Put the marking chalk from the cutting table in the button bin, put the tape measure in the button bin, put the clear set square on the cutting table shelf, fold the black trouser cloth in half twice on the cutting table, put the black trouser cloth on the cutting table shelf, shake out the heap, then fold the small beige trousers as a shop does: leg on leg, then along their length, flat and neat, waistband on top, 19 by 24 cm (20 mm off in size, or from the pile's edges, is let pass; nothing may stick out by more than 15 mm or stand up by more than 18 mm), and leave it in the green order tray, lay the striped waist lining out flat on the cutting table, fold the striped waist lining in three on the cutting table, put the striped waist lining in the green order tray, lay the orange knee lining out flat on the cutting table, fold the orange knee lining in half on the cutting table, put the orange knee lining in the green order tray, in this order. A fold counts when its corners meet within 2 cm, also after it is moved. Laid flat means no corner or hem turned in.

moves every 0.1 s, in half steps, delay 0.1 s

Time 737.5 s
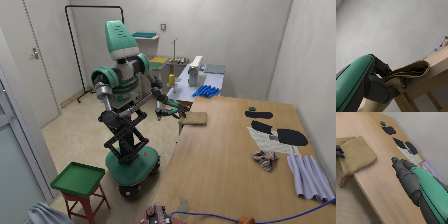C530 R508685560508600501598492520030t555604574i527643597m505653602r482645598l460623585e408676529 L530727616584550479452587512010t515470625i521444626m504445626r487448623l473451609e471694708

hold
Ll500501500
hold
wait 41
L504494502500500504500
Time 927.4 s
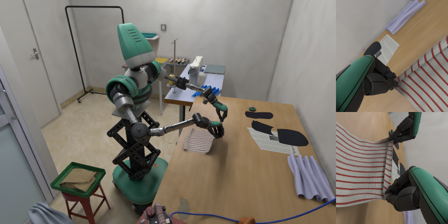C530 R574697509544588483559486579000t516543623i522551626m505544624r487547621l472549610e459668483 L592697561511599494411513545000t517454625i521445627m504456624r487453622l473451609e527665650

R529532491498504496500 L529534491
R529534491498502496500 L529532491498498496500
R529534491498500496500 L529532491500498496500
R529534491498500496500 L529534491500496498500
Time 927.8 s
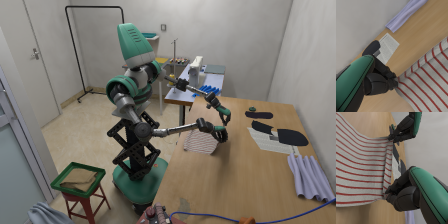C530 R581705507545587481560486579000t516543623i522551626m505544624r487547621l472549610e463670487 L599704558513599494411514543000t517454625i521445627m504456624r487453622l473451609e527667645

R529534489498502496500 L529534491500496498500
R527534489496502496500 L529534489
R527532491 L529532489500498498500
R529532491498502496500 L529532491500496496500
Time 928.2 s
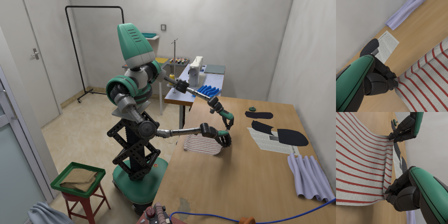C530 R587712505547586479560486579000t516543623i522551626m505544624r487547621l472549610e467671492 L605712556513599494410514541000t517454625i521445627m504456624r487453622l473451609e526667639

R529532491498502496500 L529534491
R529532491498500496500 L529534489
R529532491498500496500 L531532489500498498500
R529530491498502496500 L529530489498498496500
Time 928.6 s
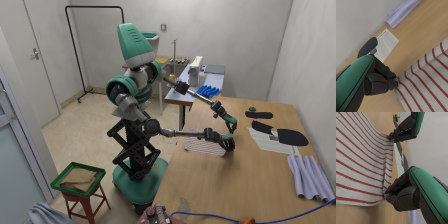C530 R593719503549584478560486579000t516543623i522551626m505544624r487547621l472549610e474670498 L612719553514599494409515540000t517454625i521445627m504456624r487453622l473451609e526667630

R523524492498502496500 L523524490
R516518496 L515518494500498498500
R508510499 L508508497
hold
